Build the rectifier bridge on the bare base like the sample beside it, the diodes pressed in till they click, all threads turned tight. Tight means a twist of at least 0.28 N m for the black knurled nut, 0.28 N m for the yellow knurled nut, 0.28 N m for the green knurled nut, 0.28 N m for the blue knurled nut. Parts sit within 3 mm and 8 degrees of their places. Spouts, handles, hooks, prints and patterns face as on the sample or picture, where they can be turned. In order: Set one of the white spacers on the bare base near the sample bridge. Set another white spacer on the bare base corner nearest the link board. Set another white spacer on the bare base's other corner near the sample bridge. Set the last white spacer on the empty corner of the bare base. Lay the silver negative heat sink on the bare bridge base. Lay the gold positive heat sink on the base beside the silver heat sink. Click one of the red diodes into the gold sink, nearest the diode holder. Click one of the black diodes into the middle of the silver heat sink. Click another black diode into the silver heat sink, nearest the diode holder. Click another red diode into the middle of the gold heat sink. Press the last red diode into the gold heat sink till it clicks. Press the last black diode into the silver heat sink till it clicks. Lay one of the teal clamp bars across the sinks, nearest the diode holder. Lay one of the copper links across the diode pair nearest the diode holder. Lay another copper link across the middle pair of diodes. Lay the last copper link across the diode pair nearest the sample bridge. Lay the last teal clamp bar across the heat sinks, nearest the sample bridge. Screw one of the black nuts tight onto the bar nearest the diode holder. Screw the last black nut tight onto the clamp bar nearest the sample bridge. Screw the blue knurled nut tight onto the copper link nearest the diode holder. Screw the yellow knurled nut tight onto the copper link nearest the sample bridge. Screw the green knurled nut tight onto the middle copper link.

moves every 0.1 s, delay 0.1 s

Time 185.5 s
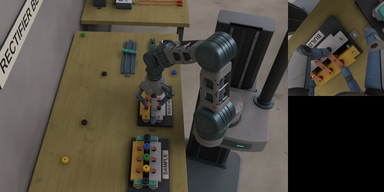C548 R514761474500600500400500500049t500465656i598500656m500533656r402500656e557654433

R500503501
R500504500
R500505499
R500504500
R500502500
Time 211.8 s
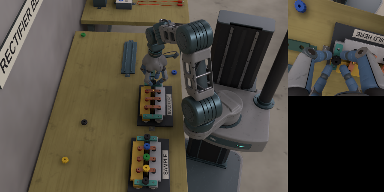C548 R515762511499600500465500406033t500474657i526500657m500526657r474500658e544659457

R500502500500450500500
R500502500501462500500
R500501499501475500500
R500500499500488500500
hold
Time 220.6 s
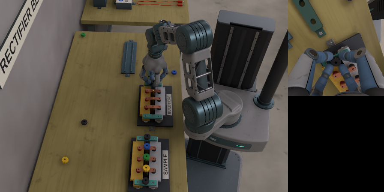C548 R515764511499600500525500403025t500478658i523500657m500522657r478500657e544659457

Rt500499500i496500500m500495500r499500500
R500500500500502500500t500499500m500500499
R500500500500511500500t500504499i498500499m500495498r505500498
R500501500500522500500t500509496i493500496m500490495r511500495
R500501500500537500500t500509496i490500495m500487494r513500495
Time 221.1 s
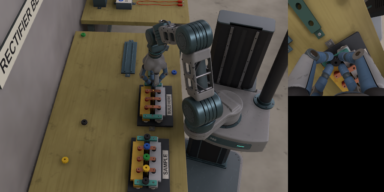C548 R515764511499600500509500400022t500480658i521500657m500521658r479500657e544659457

R500500500500550500500t500508496i489500495m500487494r512500495
R500500500500555500500t500509496i488500494m500486493r513500494
R500500500499556500500t500510496i487500494m500484493r514500494
R500500500499556500500m500484492r515500493
R500500500499556500500
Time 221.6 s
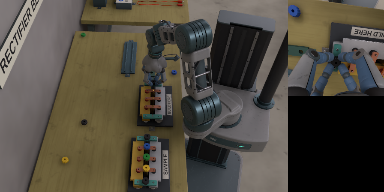C548 R515764511499600500421499438021t500480657i520500657m500520657r480500657e543658458

R500500500500556500500
R500500500500556500500
R500500500499556500500
R500500500499556500500
R500500500499556500500
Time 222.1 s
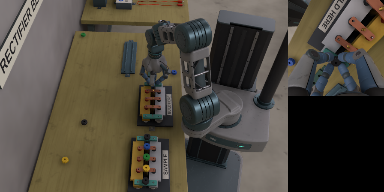C548 R515764511500600500407500537021t500480657i520500657m500520657r480500657e543658458

R500500500500556500500
R500500500500556500500
R500500500500556500500
R500500500500556500500
R500500500500556501500
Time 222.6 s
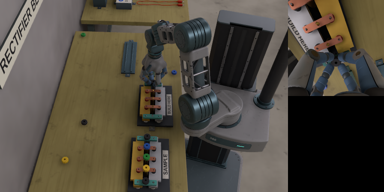C548 R515764511500600500485500599021t500480657i520500657m500520657r480500657e542657458

R500500500500556501500
R500500500499556500500
R500500500499556500500
R500500500500556500500t500510495i487501494m501484492r515501493
R500500500500555500500i487501494m501484492r515501493
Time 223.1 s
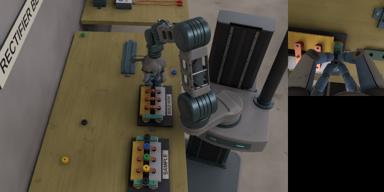C548 R515764511500600500578500562021t500480657i520500657m500520657r480500657e542657458

R500500500500555500500i487501494m501484492r515501493
R500500500500556500500i487501494m501484492r515501493
R500500500500556500500i487501494m502484492r515501493
R500500500500556500500i487501494m502484492r515501493
R500500500500554500500i487502494m502484492r515502493
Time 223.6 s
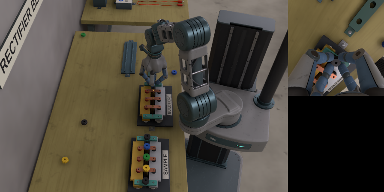C548 R515764511500600499593500464021t500481657i520500657m500520657r480500657e542657459

R500500500500544500500i487502494m502484492r515502493
R500500500500531500500i487502494m502484492r515502493
R500500500500516500500i487502494m502484492r515502493
Ri487502494m502484492r515502493
Ri487502494m502484492r515502493
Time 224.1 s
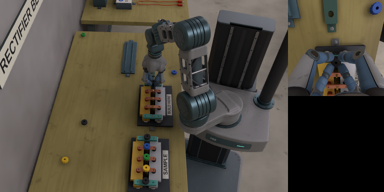C548 R515764511500600499565500424021t500480657i520500657m500520657r480500657e542657459

R500500500500500500500i487502494m502484492r515502493
Ri487502494m502484492r515502493
Rt500507497i490501496m502488495r511501495
Rt500503499i497500498m501496498r504501498
R500499500501499500500t500499500i501500500m500501500r499500500
R500497500501492500500t500497500i503500500m500503500r497500500
R500496499500483500500t500495500i504500500m500504500r496500500
R500496500500468500500
R500497500500455500500m500503500r497500500
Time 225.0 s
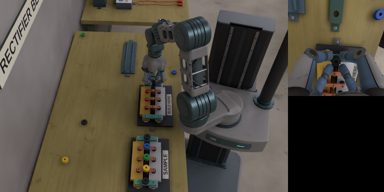C548 R515763511500600500583500444030t500475657i524500657m500525658r476500657e542656458

R500499500500448500500
R500500500500444500500t500499500i501500501
R501500500500442500500
R501500500500442500500
R500500500500442500500i501500500
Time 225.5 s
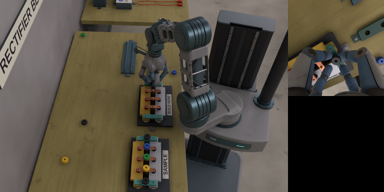C548 R515762511500600500590500543033t500474658i526500658m500526658r474500657e542656458

R500500500501442500500
R500500500501442500500
R500500500500442500500
R500500500500442500500e502504499
R500500500500442500500
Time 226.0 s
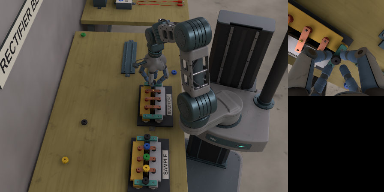C548 R515763511500600500504500600033t500474658i527500658m500526658r474500657e543657457

R500499499500442500500
R500500500501442500500
R500500501501442500500
R500500500501442500500
R500500500500442499500
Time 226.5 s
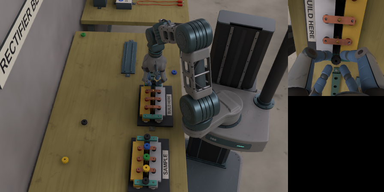C548 R515762511499600500413499550033t500474658i527500658m500526658r474500657e543658457

R500500500500442499500
R500500500500442500500
R500500500501442500500
R500500500501442500500
R500500499500442500500
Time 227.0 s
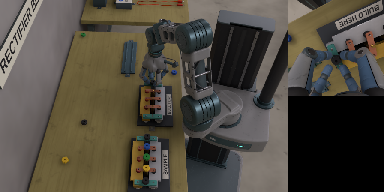C548 R515762511499600500415499447033t500474658i527500658m500526658r474500657e543658457

R500500500500442500500
R500500500501442500500
R500501500501445500500
R500502500500450500500
R500503500500462500500
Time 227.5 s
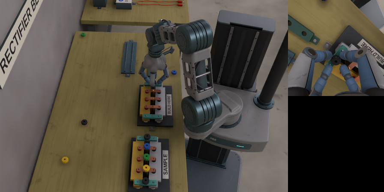C548 R515763511499600500502500400033t500474658i527500658m500526658r474500657e543659457

R500503499500475500500
R500501499500488500500
hold
hold
hold
R500502500t500505500i495500500m500494500r505500500
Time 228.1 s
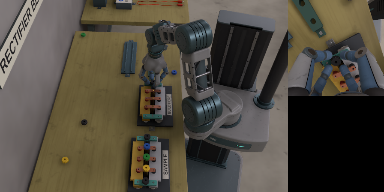C548 R515764511499600499525499403033t500474658i527500658m500526658r474500657e543659457

R500503501
Rt500505500i495500500r505500500
Rt500505500i495500500m500494500r505500500
Rt500505500i495500500m500499500r502500500
R500500500501501500500t500506497i492500496m500491495r508500496
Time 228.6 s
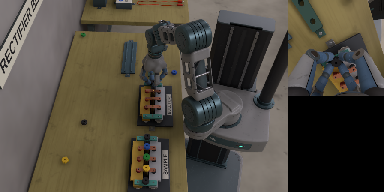C548 R515764511499600499525499403023t500480658i521500658m500521659r479500658e543659458

R500500500500507500500t500517490i474500485m500473484r526500485
R500500500500517500500t500526483i461500472m500459471r539500472
R500500500500531500500t500522487i468500479m500466478r532500479
R500499500500544500500t500521488
R500499500500551500500t500523485i465500475m500463474r535500475
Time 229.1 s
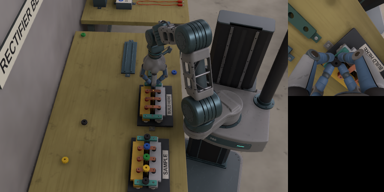C548 R515765511499600500481500402019t500482657i519500657m500520657r481500657e543659458

R500499500500555500500t500526483i461500471m500459470r539500471
R500499500500557500500t500529481i458500466m500456465r542500467
R500499500499557500500t500528481
R500499500499557500500
R500499500500556500500i458500467
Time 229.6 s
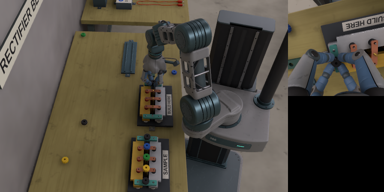C548 R515765511499600500406499467019t500482656i519500657m500520657r481500657e543658458

R500500500500554500500
R500500500500549500500
R499499501500537500500
R500499501500524500500
R500500501500512500500
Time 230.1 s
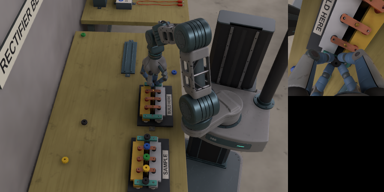C548 R515765511499600501409499542019t500482656i519500657m500519657r481500657e542658458

hold
hold
R500499501500507500500
R500499501500517500500
R500500501499530500500
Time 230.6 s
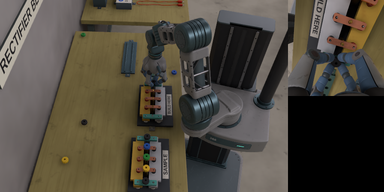C548 R515765511499600501417499556019t500482656i519500657m500519657r481500657e542658458

R500499501499539500500
R500499501500534500500
R500499501500523500500
R500499501500512500500
hold
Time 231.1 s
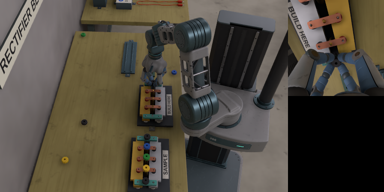C548 R515765511500600500455500589019t500482656i519500657m500519657r481500657e542657458

hold
R500499501500507500500
R500499501500516500500
R500499501500530500500
R500499501500539500500
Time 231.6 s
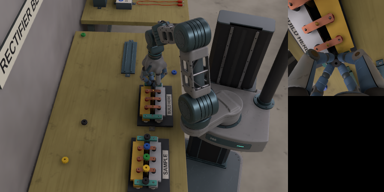C548 R515765511500600501478499598019t500482656i519500657m500519657r481500657e542657458

R500499501499534500500
R500499501499523500500
R500499501500512500500
hold
hold
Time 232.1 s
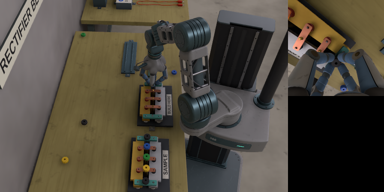C548 R515765511500600500516500599019t500482656i519500657m500519657r481500657e542657458

hold
R500499501500507500500
R500499501500517500500
R500499501500530500500t500528483i458501466r542501467
R500499501500539501500
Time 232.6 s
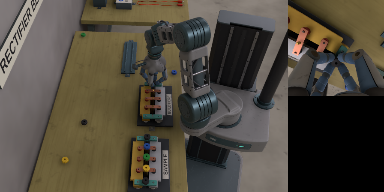C548 R515765511500600500540500592019t500482656i519500657m500519657r481500657e542657458

R501499501500534501500
R501499501500523500500
R500499501500512500500
hold
hold
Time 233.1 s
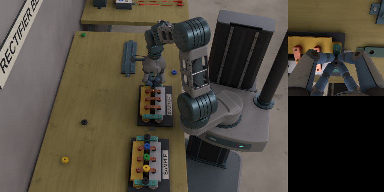C548 R515765511500600500571500570019t500482656i519500657m500519657r481500657e542657459

R501499501500507500500
R501499501500516500500
R501499501500530500500
R501499501500540500500
R501499501500535500500
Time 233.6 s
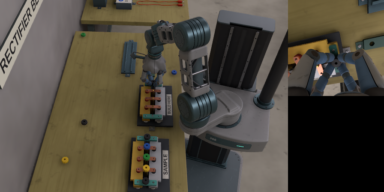C548 R515765511500600500593500537019t500482656i519500657m500519657r481500657e542657459

R501499501500523500500
R501499500500511501500
R501499500500504501500
hold
hold
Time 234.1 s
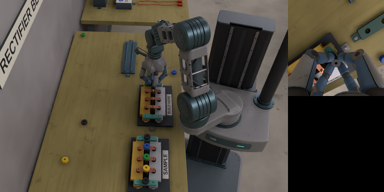C548 R515765511500600500599500515019t500481656i519500657m500519657r481500657e542657459

R501499500500507500500
R501499501500517500500
R501499501500530500500
R501499500500540500500
R501499500500535500500
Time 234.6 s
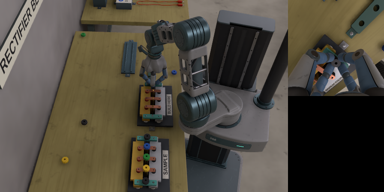C548 R515765511500600500597500475019t500481656i519500657m500519657r481500657e541657459

R501499500500524500500
R501499500500512501500
hold
hold
R500499500500505500500
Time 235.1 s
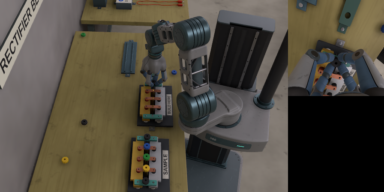C548 R515765511500600500589500455019t500481656i519500657m500519657r481500657e542657459

R500499500500511500500
R501499500500519500500
R501499500500524500500
R500499500500521500500
R500499500500514500500
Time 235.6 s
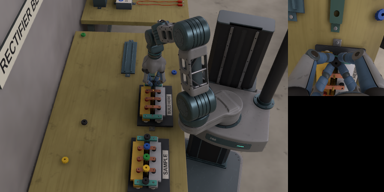C548 R515765511500600499570500429019t500482656i519500657m500519657r481500657e541657459

R501499500500507500500
hold
hold
Rt500521487i466501476m499465476r534501476
R500497500500499500500t500508497i487500494m500487494r513500494
R500495500500492500500t500499500i501500500m500501500r499500500
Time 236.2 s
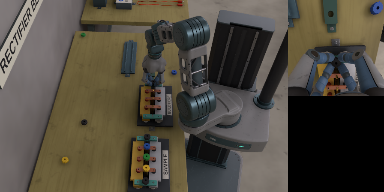C548 R515765511500600499566499425020t500481657i519500657m500520657r481500657e541657459

R500493500500483501500t500497500i503500500m500503500r497500500
R501493500501468501500t500496499i504500499m500504499r496500499
R501495500501454500500i503500499m500503499
R500499499500446499500t500497500i503500500
R499500500500443500500t500498501r498500501
